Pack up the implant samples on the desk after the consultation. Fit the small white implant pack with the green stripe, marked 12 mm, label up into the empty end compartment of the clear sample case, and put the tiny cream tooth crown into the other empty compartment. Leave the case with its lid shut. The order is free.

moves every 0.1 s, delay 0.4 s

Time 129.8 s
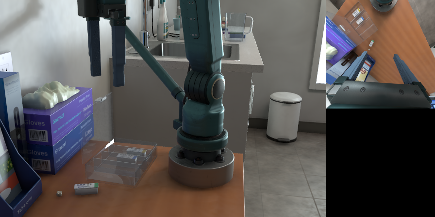C517 R478537408500600500556500417080

hold
R496500503500504500500
R489500507500511500500
R483500512500518500500
R480501514500521500497
R481502514500522500500
R482504513500523500500
R484506511500523500500
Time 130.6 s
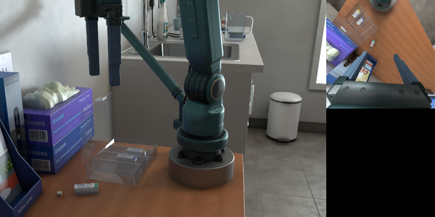C517 R476537409500600500550500413080

R486509509500523500500
R488512508500522500500
R491516506501522500497
R493518505501522501500
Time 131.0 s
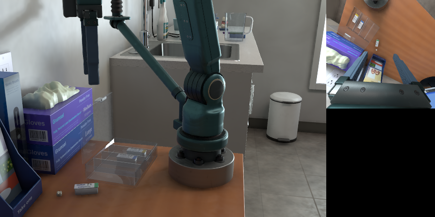C517 R470538414500600499525499403077

R496521503501523501500
R498523502500523501500
R499525501500523500500
R500525500500522500500
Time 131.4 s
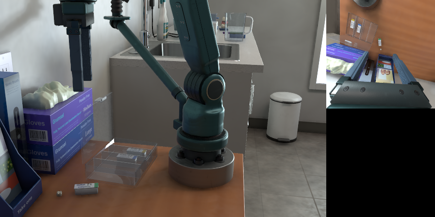C517 R465542416500600500499500400074

R500526500500522500496
R500526499500522500500
R500526500499522500497
R500526500499522500500
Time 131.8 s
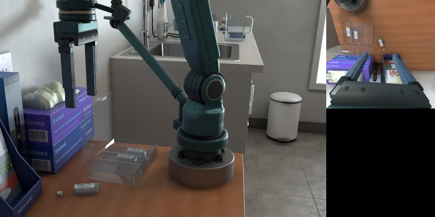C517 R465550417500600500471500404074

R500526500500523500500
R500526500500523500500
R500525500500523500500
R500525500500522500497
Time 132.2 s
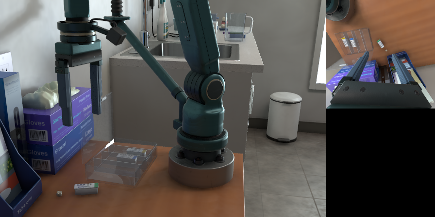C517 R465559417500600500447500415070

R500526500500522500500
R500526500500522500500
R500526500500522500500
R500526500500523500500
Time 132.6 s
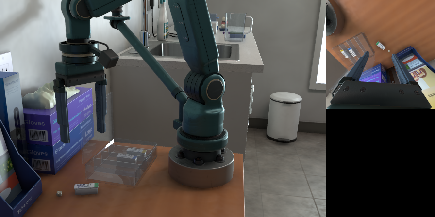C517 R465568417500600500426500433067

R500526500500523500500
R500525500500522500497
R500523500500520500500
R500518500500515500500
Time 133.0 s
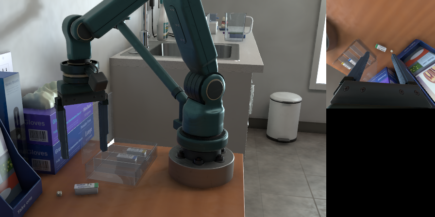C517 R465577417500600500411500455067

R500510500500509501500
hold
hold
hold
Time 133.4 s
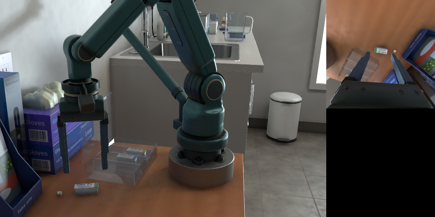C517 R465586417500600500402500479064

hold
hold
R499507500
R498513500500500500497
R499518500
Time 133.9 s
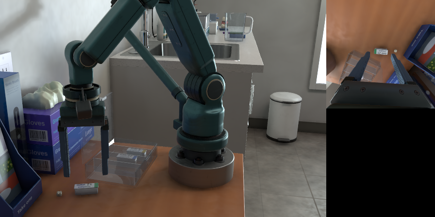C517 R465588417500600500401500485064

R499518500
R500518500500500500496
R500516500
R500511500
R500505500
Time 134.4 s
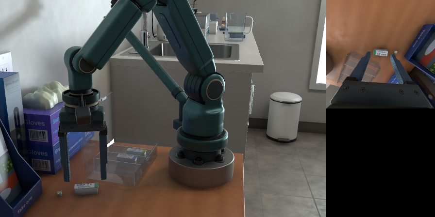C517 R464591417500600500401500485061

hold
hold
R500500500500500500497
hold
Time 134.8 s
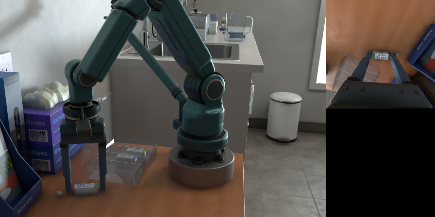C517 R464597417500600500401500485057

R500500500500500500497
hold
R500500500500500500497
hold
R500500500500500500497
hold
R500500500500500500497
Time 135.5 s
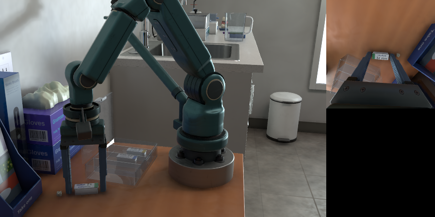C517 R464597417500600500401500485055

hold
R500500500500500500497
hold
R500500500500500500497
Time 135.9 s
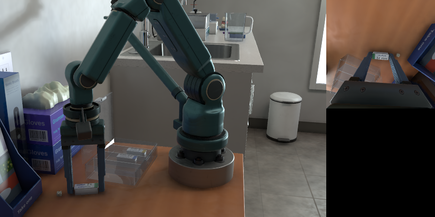C517 R464597417500600500401500485048

R500500500500500500497
R500500500500500500497
R500500500500500500497
R500500500500500500497
R500500500500500500497
R500498500500500500497
R500490500500500500497
R500479500500500500497
R500467500500500500497
R501460501500500500497
R505465505500504500497
R510475510500508499497
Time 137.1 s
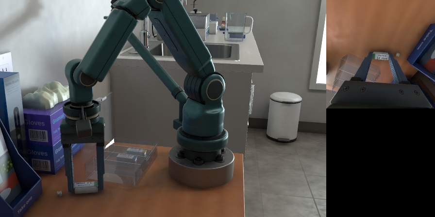C517 R464595417500600500401500485048

R517489515500514499497
R521498518500518499497
R523504521500521500497
R524506522500521500497
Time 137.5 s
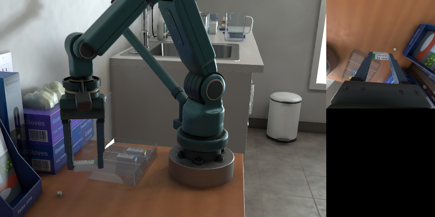C517 R465583418499600500401499487048

R522506520500519500497
R519505517500517500497
R513503511501511500497
hold
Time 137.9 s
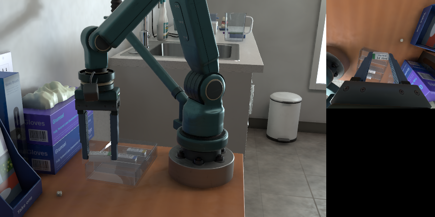C517 R472582424500600500400500508048

hold
hold
R499510500
R499520501
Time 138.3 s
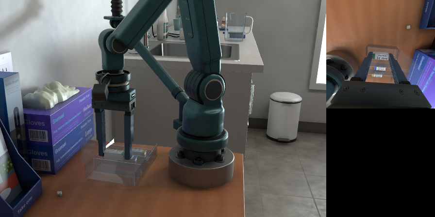C517 R478584430500600500403500526048

R500528501
R500528500499500500497
R500524500499500500497
R500518500500500500497
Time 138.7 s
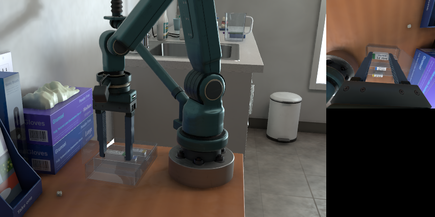C517 R478585430500600500404500526048

R500510500500500500497
hold
hold
hold
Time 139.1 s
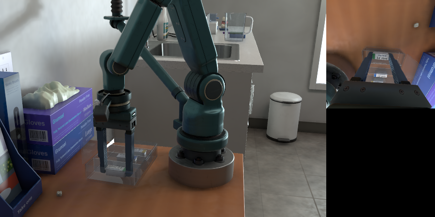C517 R478594430500600500404500526048

hold
hold
R500500500500500500511
hold
hold
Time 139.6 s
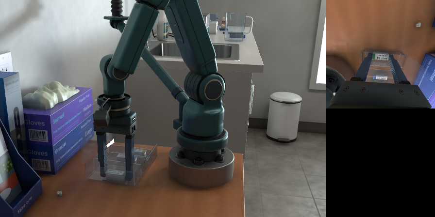C517 R478596430500600500404500526048

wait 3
R500490500
R500479499500500500497
R498464496
R495457490500500500482
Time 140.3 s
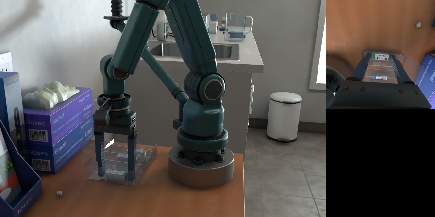C517 R478596430500600500404500526059

R488466476
R479482462500500500492
R468500458
R458511464
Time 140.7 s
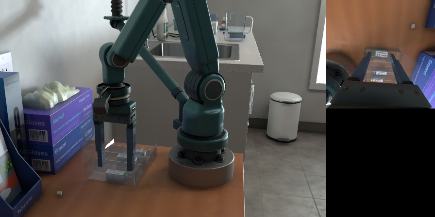C517 R478588429500600500404500526042

R452519478
R451523490
R458521498
R467516500
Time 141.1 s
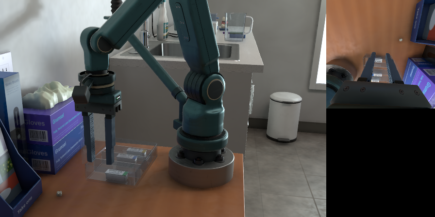C517 R470582418500600500404500526030

R480509501
hold
hold
R499501500
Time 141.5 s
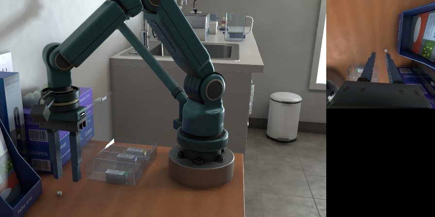C517 R455589414501600500404501526030

hold
R500502500
R500507500
R500514500500500500494
R500518500
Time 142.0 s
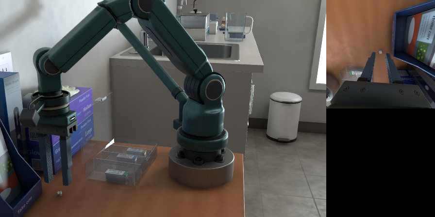C517 R451591414500600500404500526030

R501518500
R500512500
R500506500
hold
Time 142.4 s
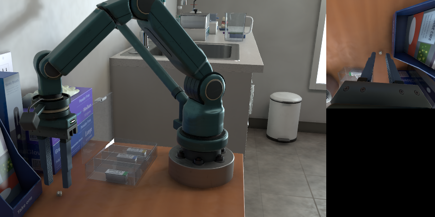C517 R451593414500600500404500526028

hold
hold
hold
R500500500500500500495
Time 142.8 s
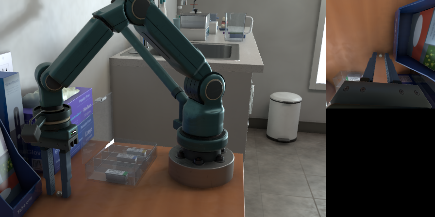C517 R451597414500600500404500526024

hold
R500500500500500500495
hold
R500500500500500500496
hold
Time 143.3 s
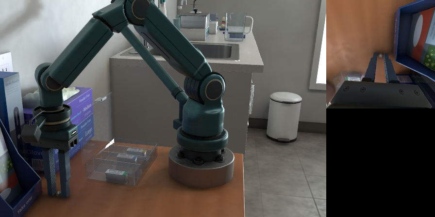C517 R451598414500600500404500526019

R500500500500500500497
hold
R500500500500500500497
hold
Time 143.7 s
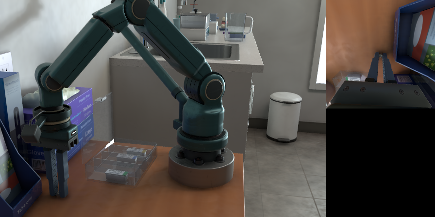C517 R451598414500600500404500526011

hold
R502489500
R507479499
R522472498
R539473498
R553476502
R557479509
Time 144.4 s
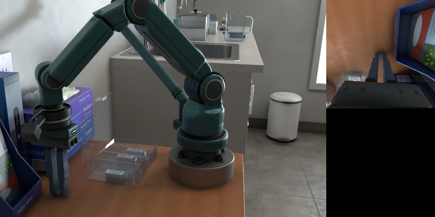C517 R451596414500600500404500526010

R551486525
R541492541
R531498553
R524500555
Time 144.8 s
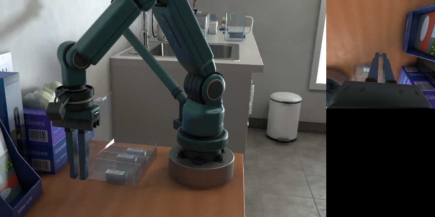C517 R465587414499600500404499526010

R517502548
R512502537501500499500
R507501522
hold
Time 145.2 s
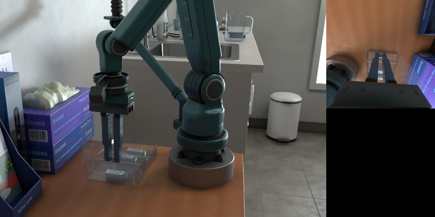C517 R478584427499600499404499526010

hold
hold
hold
R499510500
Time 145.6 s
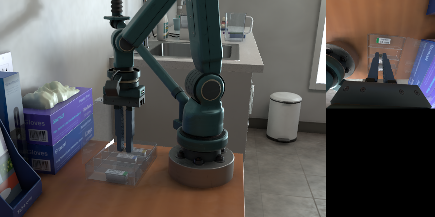C517 R482584439500600499404500527010

R499520500
R500527501
R500528501
R500524500
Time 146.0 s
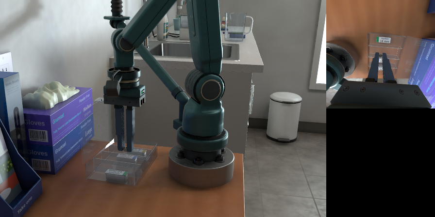C517 R482584439500600500404500526010

R500518500
R500510500
R500504500
hold
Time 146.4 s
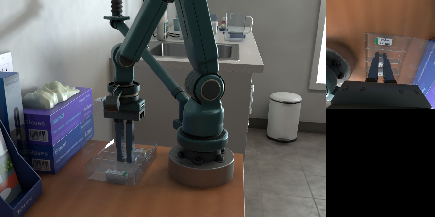C517 R482593440500600500404500526010

hold
R500500500500500500511
hold
hold
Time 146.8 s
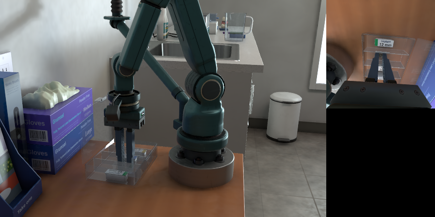C517 R482597440500600500404500526010

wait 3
R500489500
R500477500
R499460500
R499449500
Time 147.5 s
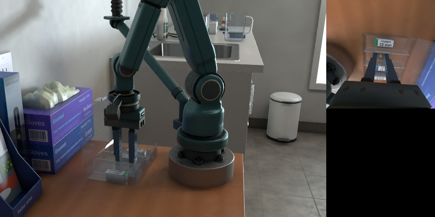C517 R482597440500600500404500526021

R499440500
R499437500
R499435500
R497436501500500500506
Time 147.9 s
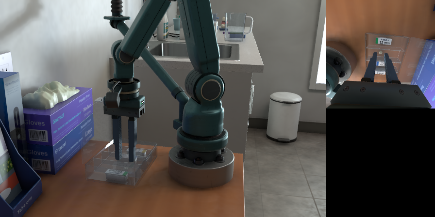C517 R482588440500600500404500526021

R488442501
R476452502500500499512
R463471503
R457490504
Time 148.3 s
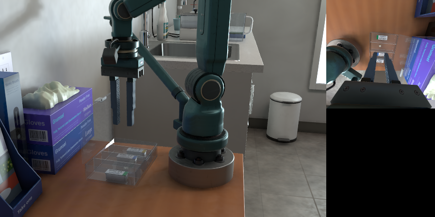C517 R481566439500600500404500526022

R465512503
R478526501
R491532500
R498529500
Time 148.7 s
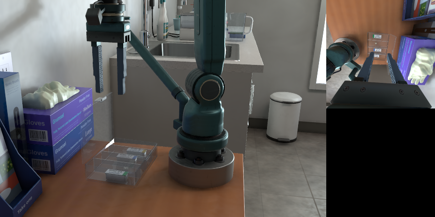C517 R473551440500600500404500526039

R501519500
hold
hold
hold
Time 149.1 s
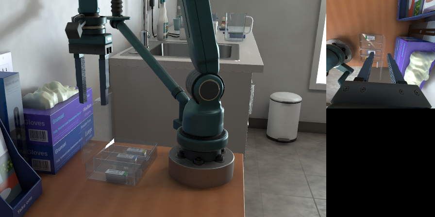C517 R465559441501600500404501526039

R508507497
R517513495
R526519492
R530520492
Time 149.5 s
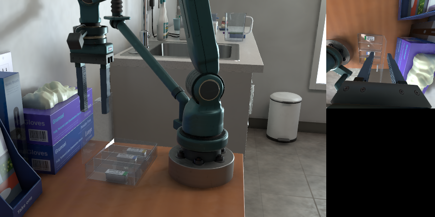C517 R466562441500600500404500526039

R531523491
R530525492
R527527493500500499500
R524527494499500498500
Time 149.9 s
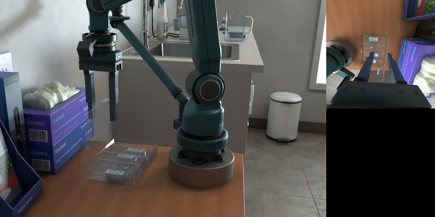C517 R472567439500600500404500526039

R522525494499500496500
R521521494498500494500
R521517494498500492500
R520513494498500492500
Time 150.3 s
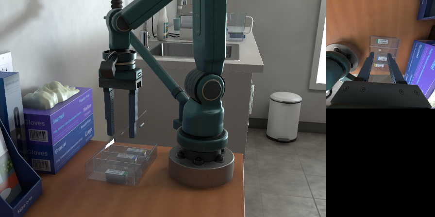C517 R482575436500600500404500526039

R514511496
R507511498
R502512499
R500511500
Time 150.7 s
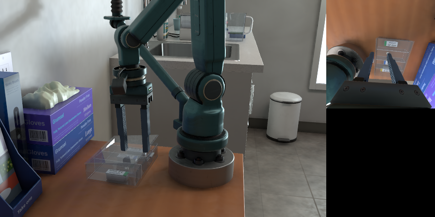C517 R489583434507600498404507526039

R500508500
hold
R500504500500500499503
R500504500500500499503
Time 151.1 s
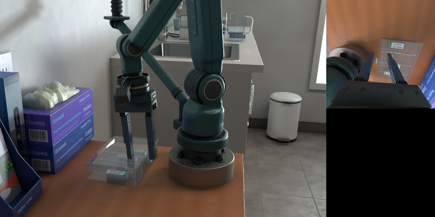C517 R492586433510599498404510526039

hold
hold
hold
R500496500
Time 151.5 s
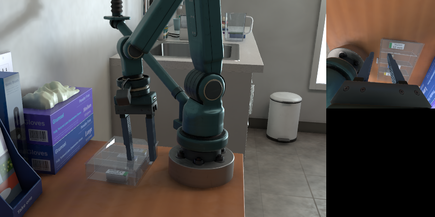C517 R492587433510600498404510526040

R499486500499500499514
R495472499
R491461498500500500518
R488455497
R487456497500500500508
R488463498
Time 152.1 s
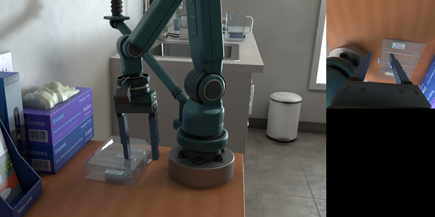C517 R492586433510599497404510526054

R490472499
R494484499
hold
hold
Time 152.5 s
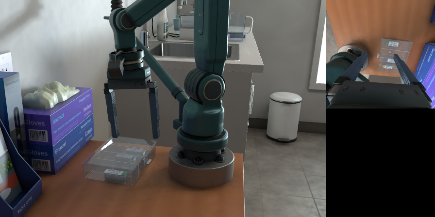C517 R488572432510599497404510526080

hold
hold
hold
hold
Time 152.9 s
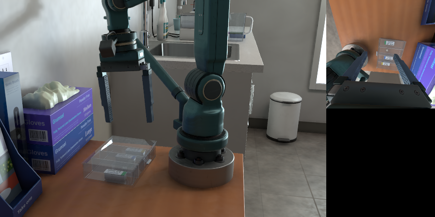C517 R486564432510599497404511526080

hold
hold
hold
hold
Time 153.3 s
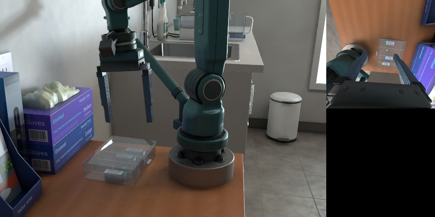C517 R485564432510599497404511526080

hold
hold
hold
hold
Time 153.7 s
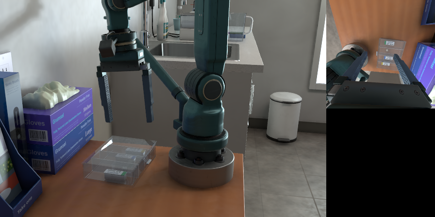C517 R485564432510599497404511526080

done
